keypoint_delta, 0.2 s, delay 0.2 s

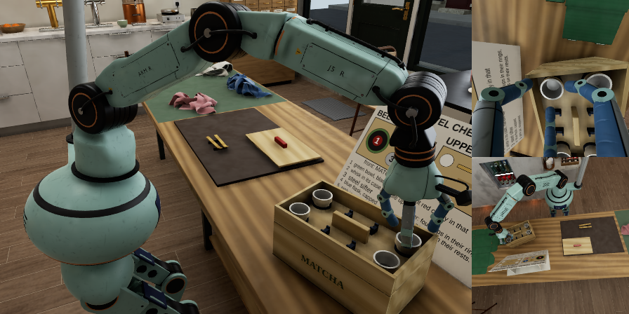R 311 433 518, 16 99 0, -99 16 -2, 57, tips 0 -40 148, 30 17 146, -29 17 146. Base. Camera 583, -1 47 88, 100 2 0

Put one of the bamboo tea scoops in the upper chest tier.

R500497500496502500505500500t500505499i500500500m500500500 B500500500
